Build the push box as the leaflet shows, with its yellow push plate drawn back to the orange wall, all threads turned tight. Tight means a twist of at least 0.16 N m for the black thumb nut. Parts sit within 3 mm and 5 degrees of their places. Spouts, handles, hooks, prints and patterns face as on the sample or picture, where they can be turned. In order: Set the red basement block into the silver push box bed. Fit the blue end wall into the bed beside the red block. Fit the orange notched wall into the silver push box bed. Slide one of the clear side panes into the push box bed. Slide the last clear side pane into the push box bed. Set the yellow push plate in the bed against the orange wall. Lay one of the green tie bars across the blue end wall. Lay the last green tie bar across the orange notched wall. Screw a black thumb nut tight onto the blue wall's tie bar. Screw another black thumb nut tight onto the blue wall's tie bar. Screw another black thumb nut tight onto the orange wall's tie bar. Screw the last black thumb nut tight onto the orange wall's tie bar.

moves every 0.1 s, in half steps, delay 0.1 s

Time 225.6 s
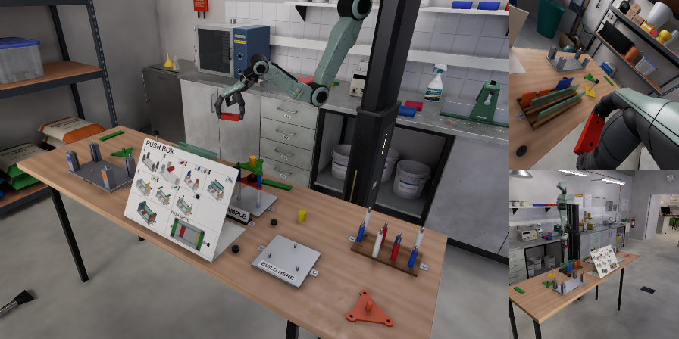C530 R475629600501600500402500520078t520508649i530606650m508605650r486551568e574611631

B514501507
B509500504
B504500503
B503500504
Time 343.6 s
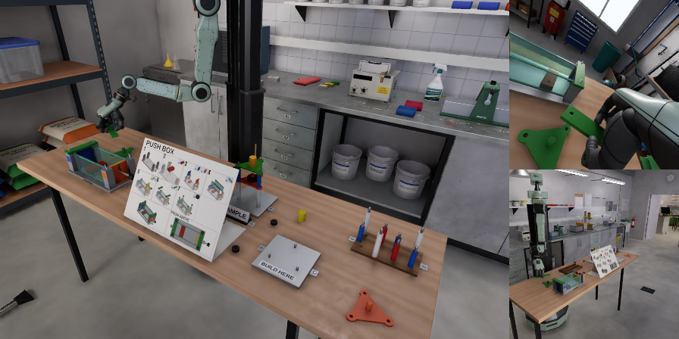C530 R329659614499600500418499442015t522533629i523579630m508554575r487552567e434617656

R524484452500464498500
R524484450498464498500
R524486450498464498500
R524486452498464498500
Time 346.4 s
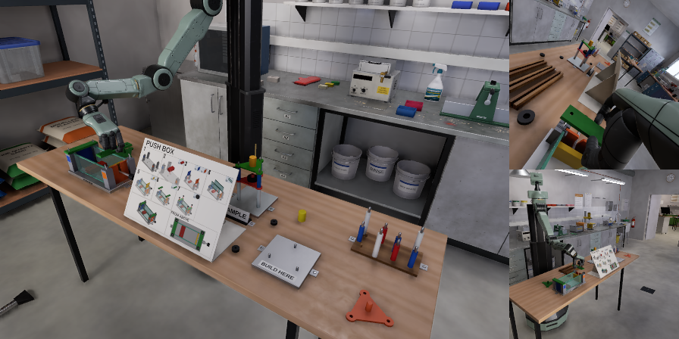C530 R365649536503600499584497445015t522533629i523579630m508554575r487552567e396589609

R502528498
R500510502
hold
hold
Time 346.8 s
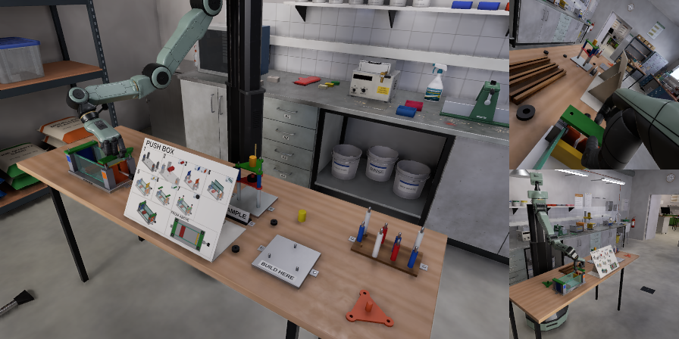C530 R365653536503600498584496447015t522533629i523579630m508554575r487552567e395588609

hold
hold
R500500500
hold
hold
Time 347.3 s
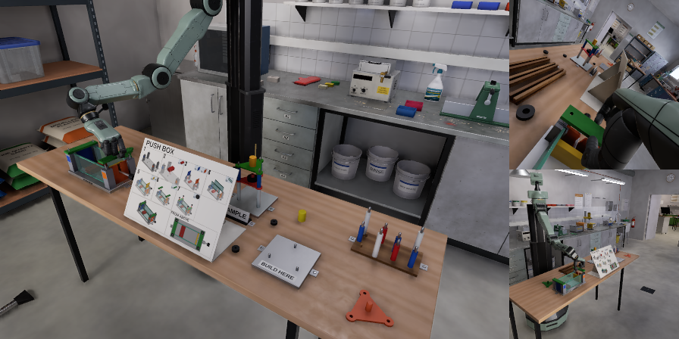C530 R365653536503600498584496446015t522533629i523579630m508554575r487552567e395589609

R500506500502500498500
R502512500
R502510500500500498500
R500508502
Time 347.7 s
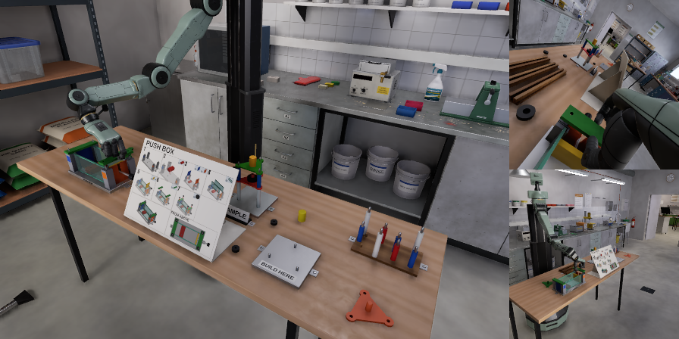C530 R365655536504600499584496446015t522533629i523579630m508554575r487552567e395588608

R498506502
R500506500
R500506500
R500506500
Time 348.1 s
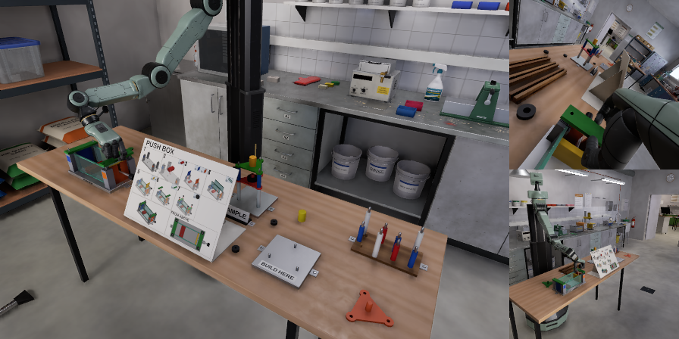C530 R366656536505600499584495446015t522533629i523579630m508554575r487552567e394587608

hold
hold
hold
hold
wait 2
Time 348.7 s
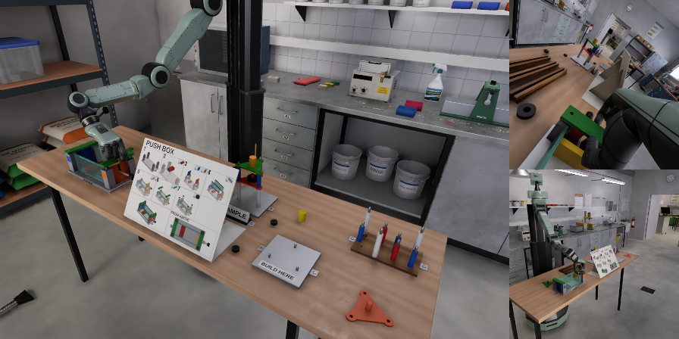C530 R365657536505600499584495446015t522533629i523579630m508554575r487552567e394587608

R500506500
R500514500
R500514500
R500512500
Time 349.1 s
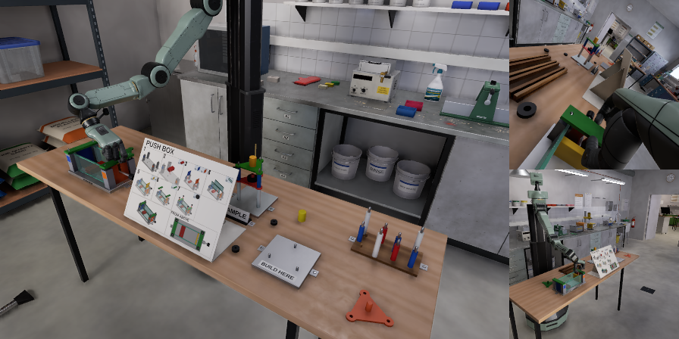C530 R365659536505600499584495446015t522533629i523579630m508554575r487552567e394587608

R500512500
R500510500
hold
hold
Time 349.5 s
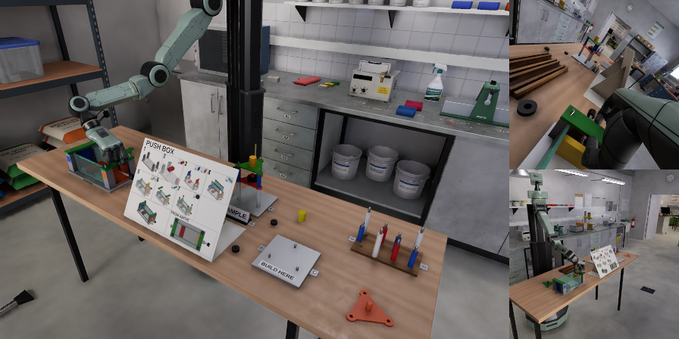C530 R365661536505600499584495446015t522533629i523579630m508554575r487552567e394586607

Rt500503499i501494498
Rt500501500i500498500
R500498500t500499500i500501500
hold
Rt500499499i500501499
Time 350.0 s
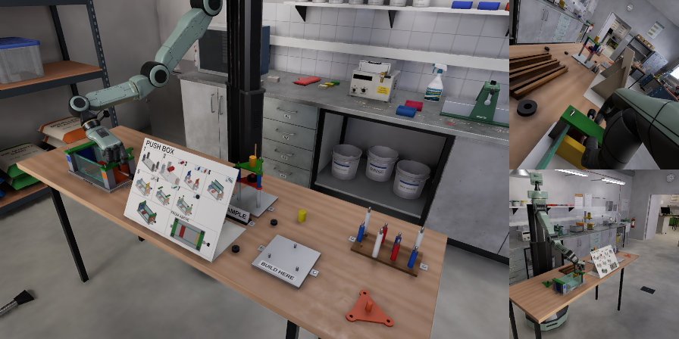C530 R365661536505600499584495446017t522531628i523581630m508554575r487552567e394586607

Rt500499500
Rt500496500i499503500
Rt500494500i499505500m500499504r500499503
Rt500496500m500498508r500499506
R500498500t500499500m500499510r500499506
R502486500m500499508r500499507
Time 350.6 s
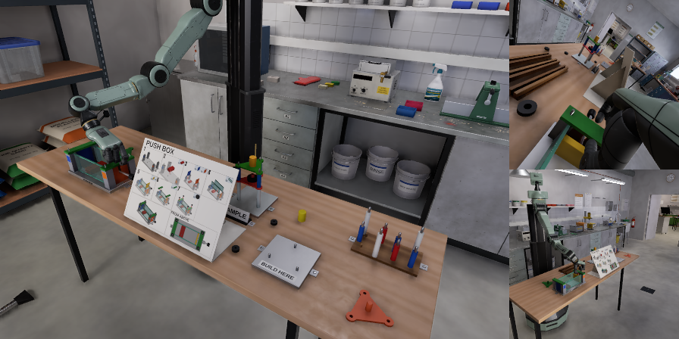C530 R365660536505600499584495446024t522526629i522585630m508553579r487551570e394586607

R502472502m500500506r500499506
R500460502r500498505
R500454500
R500462500
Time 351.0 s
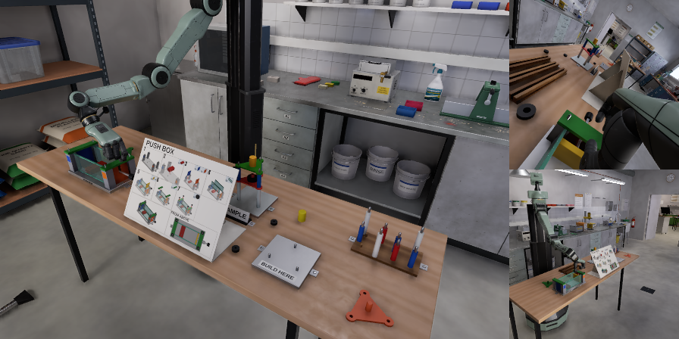C530 R365653536504600499584495446023t522527629i522586630m508552589r487549579e395588609

R500474500m500500501r500500501
R500486500
hold
hold
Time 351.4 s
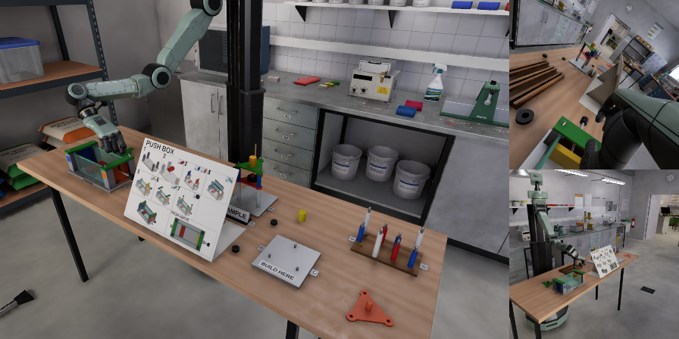C530 R366648536505600499584495446023t522527629i522586630m508552590r487548580e395589609

hold
Rt500500501i500501502
Rt500494510i498509512
Rt501480519i497523519
Rt502470518i498531515
Rt500469508i500523505
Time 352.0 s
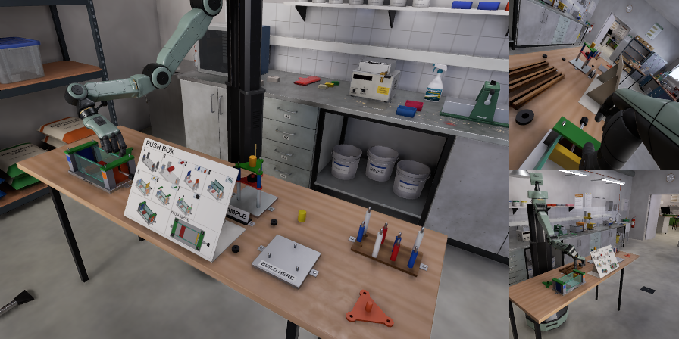C530 R366649536505600499584495446046t523514644i519604648m508552590r487548580e395588609

Rt497481501i501512500
Ri500506498
Rt497496499i500505499
hold
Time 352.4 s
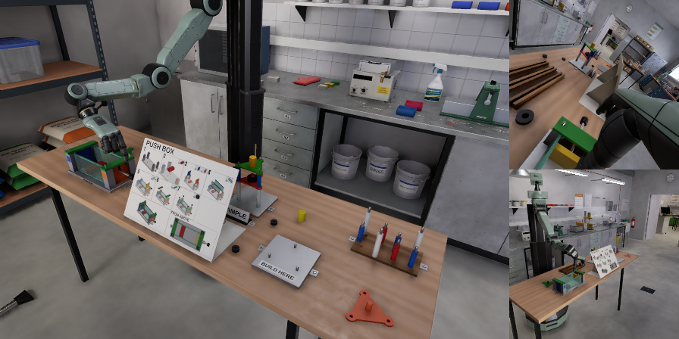C530 R366649536505600499584495446079t521489648i520622649m508552590r487548580e395588609

hold
R522498502t500503501i500491502
R546496504t500507501i500488502
R572494504500498500500t500510501i500490501
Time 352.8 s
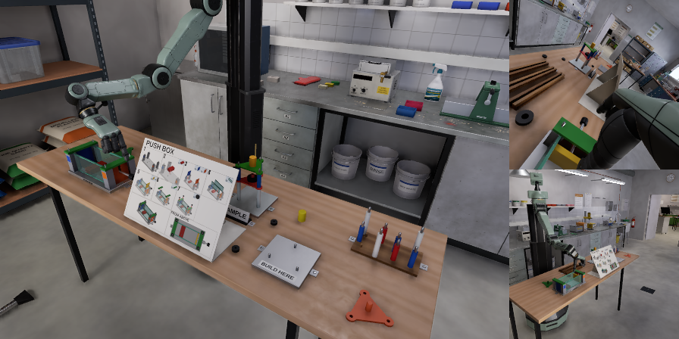C530 R369648536505600499584495446078t520488648i520620650m508552590r487548580e399592611

R594492504t500510500i500492500
R606498508502496502500t500510500i500492500
R608502508t500510500i500490500
R608504506500498500500t500511500i500490500
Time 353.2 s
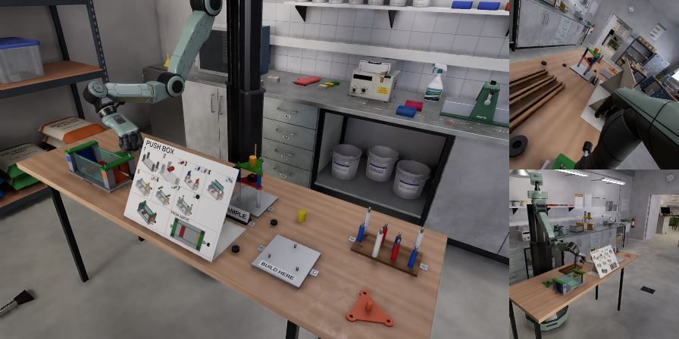C530 R387647537503600499585497448061t520500649i520609650m508552590r487548580e410600615

R608506508500496498500t500511500i500489500
R608510508500496498500t500511500i500489500
R608510506500498500500t500510500i500489500
R608510506500498500500t500510500i500489500
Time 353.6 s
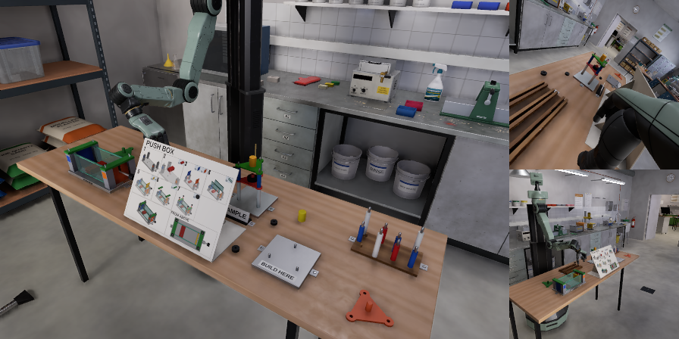C530 R411648539503600499587497450041t520514649i520595650m508552590r487548580e424608622

R608510508500496498500t500509500i500495500
R608512508500496498500t500499500
R606512508500496500500t500503499i500493499m500500498r500500498
R606512506t500501500i500498500m500501500r499500500
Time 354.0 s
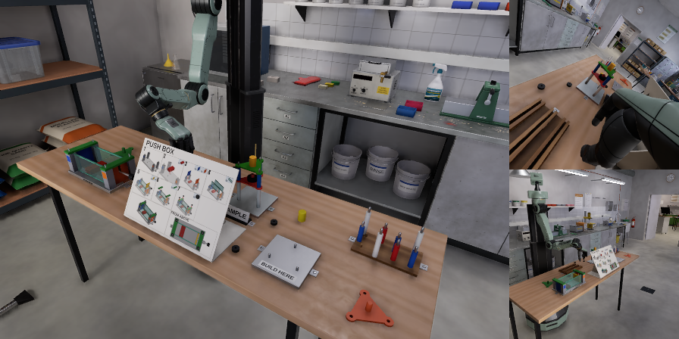C530 R438651541502600500588498452028t520522649i520587650m508552590r487548580e437614630

R608512506500498500500t500505500r500500501
R608512508500496500500t500501500i499500500m500500501r500500501
R608512508t500505499i500494499m500500499r500500499
R606512506498498498500t500502500i499500500m500500501r500500499
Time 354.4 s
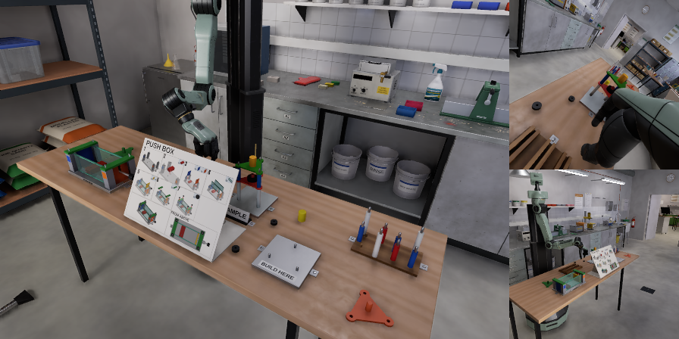C530 R462654542500600500589500454023t520526648i520584650m508552589r486548580e444615635

R606512508498496500500i500502500m500500501
R602516506m500500501r500500501
R596522506500498498500
R584532506500498498500
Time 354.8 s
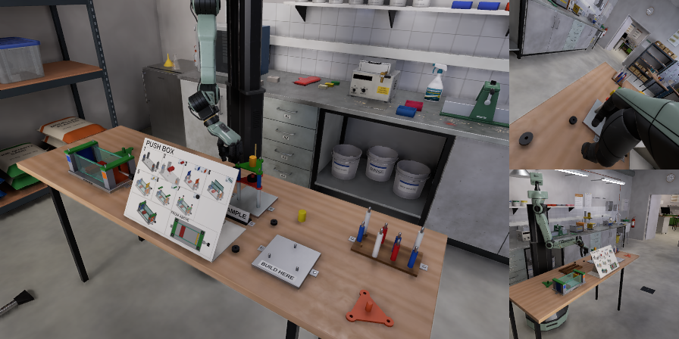C530 R485657544500600500590500456022t520528649i520585650m508552590r486548580e449616636

R566542502
R538544502
R512538500
R500522498
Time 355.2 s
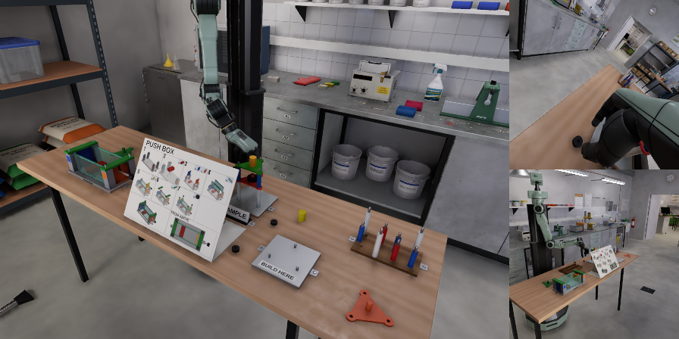C530 R498666545500600500590500457022t520528649i520585650m508552590r486548580e451616637

R498508500500498500500
hold
hold
hold
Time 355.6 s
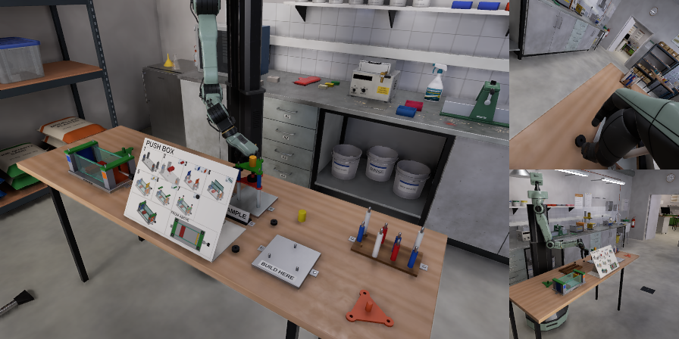C530 R498668545500600500591500458022t520528649i520585650m508552590r486548580e451616637

hold
hold
R500518500
R500538500
R500546500500498500500
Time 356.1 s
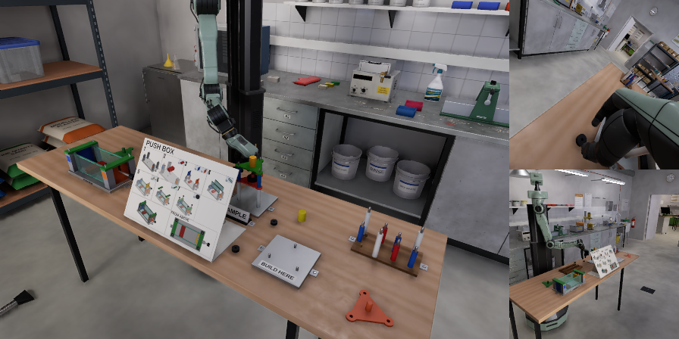C530 R498672544500600501591500458022t520528649i520585650m508552590r486548580e451616637

R500544500
R500534500
R500522500
R500510500
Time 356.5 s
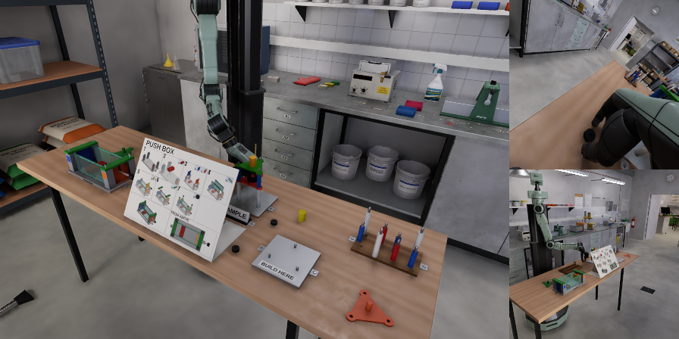C530 R498680544500600500591500458022t520528649i520585650m508552590r486548580e451615636

hold
hold
Rt500502500i500498500
Rt499505500i500495500
Rt500508500i501492500
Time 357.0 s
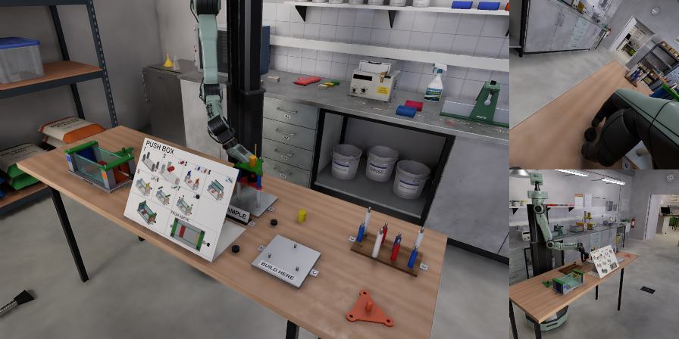C530 R498680544500600500591500458020t520529649i520584650m508552590r486548580e451615636

Rt500510500i501490500
Rt500503499i500497499m500500499r500500499
Rt500499500i500499500m500501500r501500500
Rt500502499i500497499r500500499
Rt500506499i501492499m500500497r500500497
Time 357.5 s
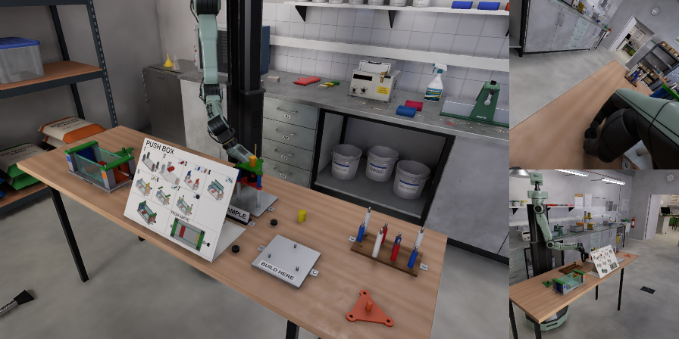C530 R498680544500600500591500458011t520535648i521577650m508553589r487548580e451615636

Rt500509498i501491498r500500496
Rm500500496
Ri501492498m500500496r500500497
Rt501508498m500500496r500500497
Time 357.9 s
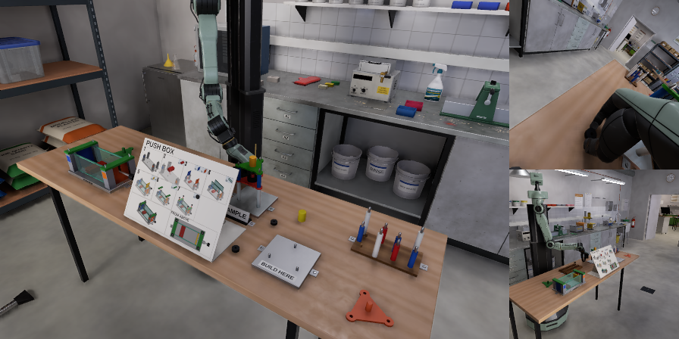C530 R498680544500600500591500458008t519536648i521575650m508553586r487548576e451615636

Rm500500496r500500497
R500498500m500500496r500501497
R500488500m500500496r500501497
R498474500
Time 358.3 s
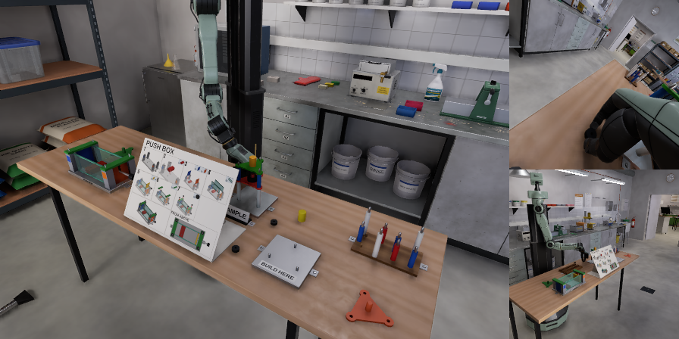C530 R498680544500600500591500458008t519536648i521575650m508553580r487549572e451615636

R488454504498502500500m500500497r500501497
R474442506500506500500
R444448514500510500500m500501498r500501498
R416460518500516500500
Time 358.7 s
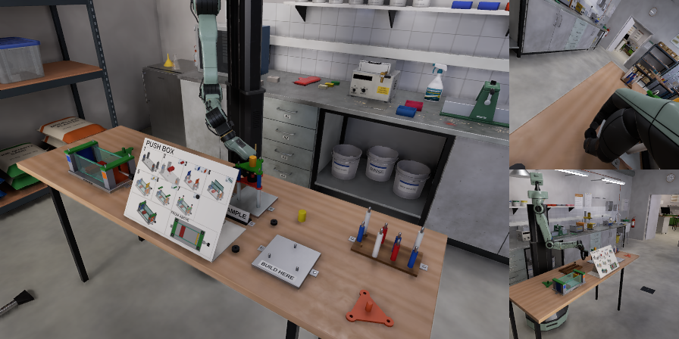C530 R493669545500600499590500456008t519536648i521575650m508553577r487550569e449616641

R402472520502518500500m500501499r500501499
R398480522502520500500
R398484522502520500500
R400486522502518502500
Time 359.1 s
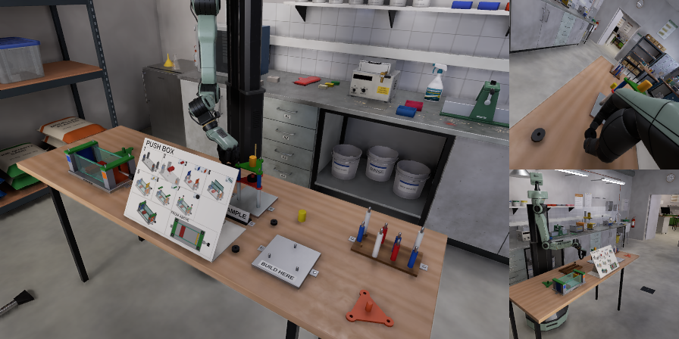C530 R472663550501600499582499443009t519536648i521575650m508554576r487551567e446618649

R400484522500518502500
R398484522500520502500
R398484522502520502500
R398486522502520502500
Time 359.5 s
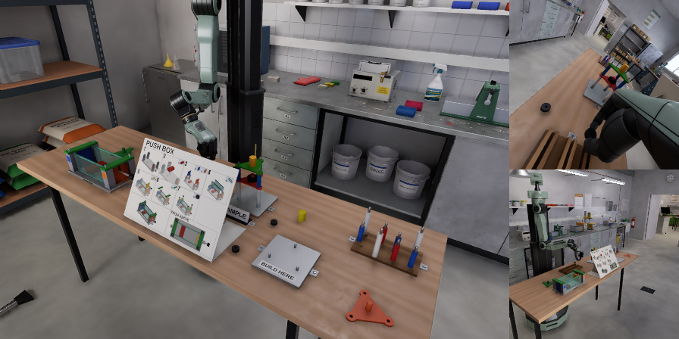C530 R450659555501600499573498432009t519536648i521575650m508554576r487551567e445618654

R398486522502520502500
R398484520502520502500
R398484520502518502500
R398484522502518502500
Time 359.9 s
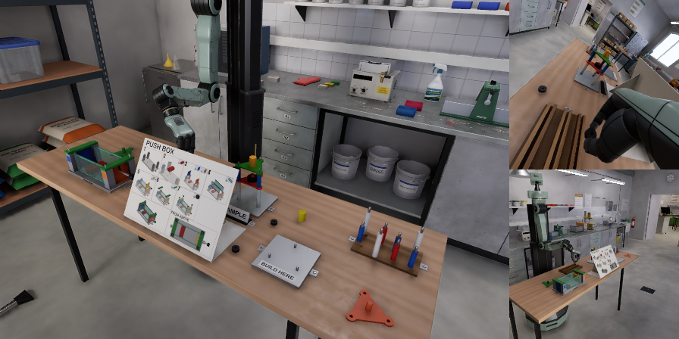C530 R427656560501600499562499422009t519536648i521575650m508554576r487551567e443618654

R398484522502520502500
R396484520500520502500
R396484520500520502500
R398484522502520502500
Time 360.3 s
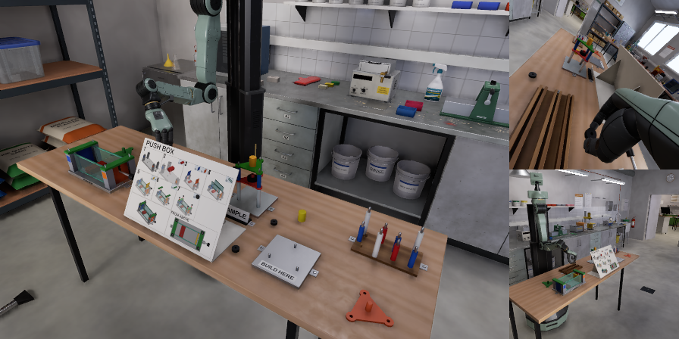C530 R405652564501600499550498413009t519536648i521575650m508554576r487551567e438618651

R398482522502518502500
R398482522502520502500
R398484522502520500500
R398484520502520500500
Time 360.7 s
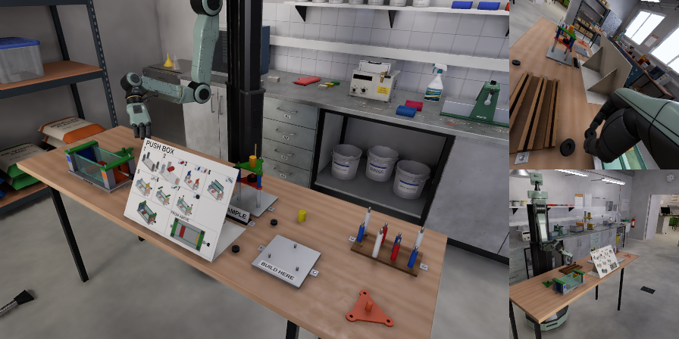C530 R385649569501600499538499408009t519536648i521575650m508554576r487551567e432616647

R398484520502520502500
R398484522500518502500
R398482522500518502500
R398482522502520502500
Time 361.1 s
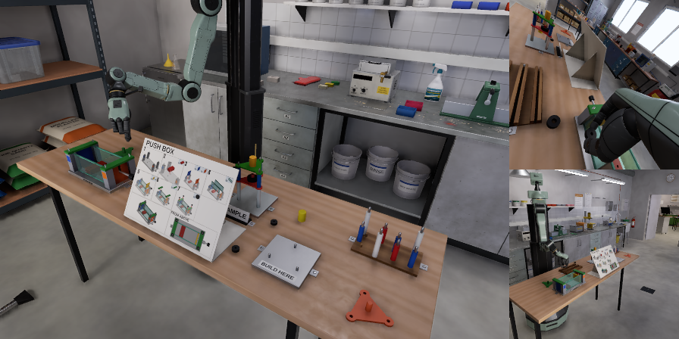C530 R363645574501600499524499403009t519536648i521575650m508554576r487551567e420614644

R400482520502520502500
R400484520500520502500
R404488520500518502500
R408492520500518502500
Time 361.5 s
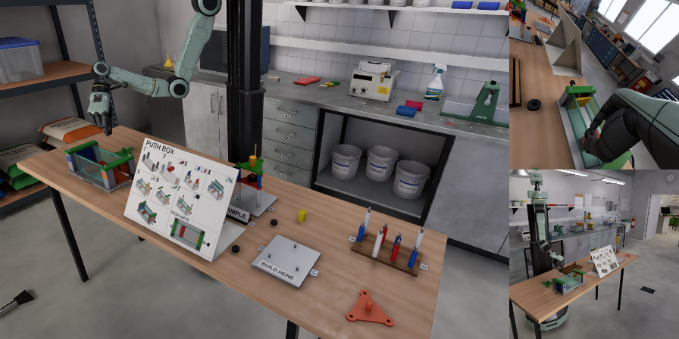C530 R337641579501600500507500400009t519536648i521575650m508554576r487551567e403607642

R418508518500516502500
R434526514500514502500
R462534508
R488534502
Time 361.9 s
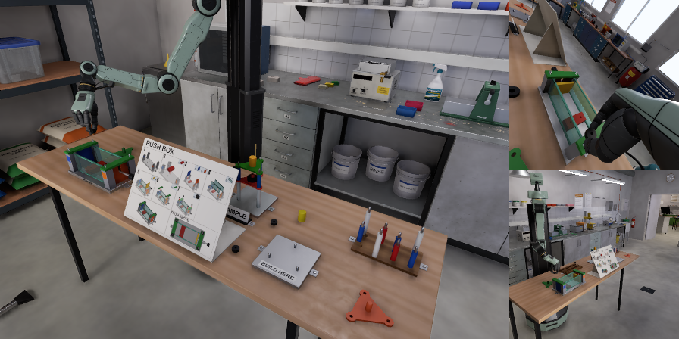C530 R321644583501600500496500400009t519536648i521575650m508554576r487551567e395603642

R500520500
Rt502508499
R502500500
hold
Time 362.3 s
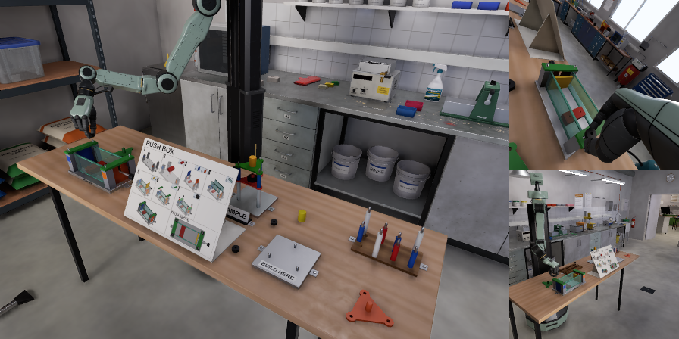C530 R320648583500600500496500400009t520536649i521575650m508554576r487551567e396603642

hold
hold
hold
hold
R500502498502500498500
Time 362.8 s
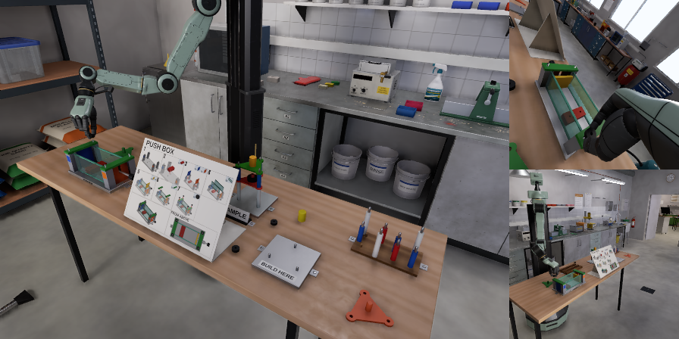C530 R320648583500600500496500400009t521536649i521575650m508554576r487551567e396603642

R498504498504500498500
R498504496506500498500
R500504496506500498500
R500504498
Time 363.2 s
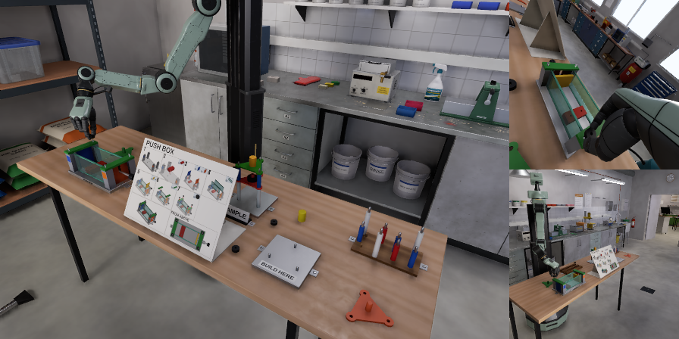C530 R320649582502600503496504400009t521536649i521575650m508554576r487551567e395602640

R500506500502500500500
R500508500
R500508500
R500508500
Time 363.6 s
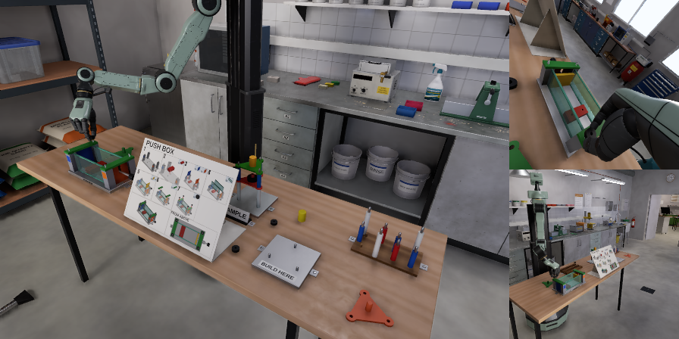C530 R320650582502600504496504400009t521536649i521575650m508554576r487551567e395602640

R500508500
R500508500
R500508500t500508498
R500506500
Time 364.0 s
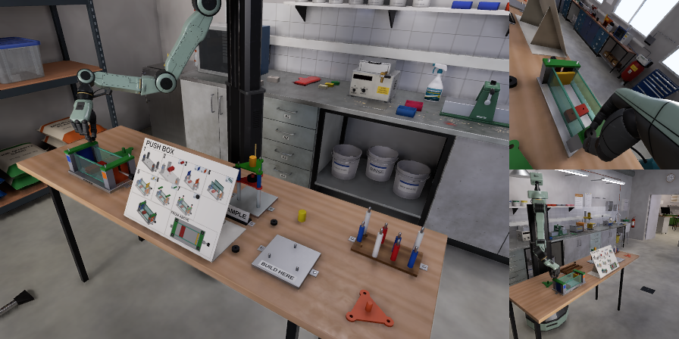C530 R320652582502600504496504400009t521536649i521574650m508554576r487551567e395602640

hold
R500502500
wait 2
Rt500504499i501496499
R500500500t500499500i500499500
R500498500i500501500
R500498502
R502496508496500502500t500499500i500501500
